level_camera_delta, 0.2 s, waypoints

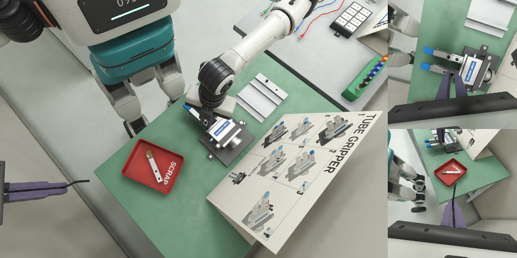R -328 561 39, 55 82 15, 25 0 -97, 4. L 57 640 260, 0 100 0, 94 0 -34, 13. Base. Camera 703, 2 94 34, 100 -3 0

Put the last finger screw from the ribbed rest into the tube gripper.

R500500500500500500496 L502483502500497500500 B500500500
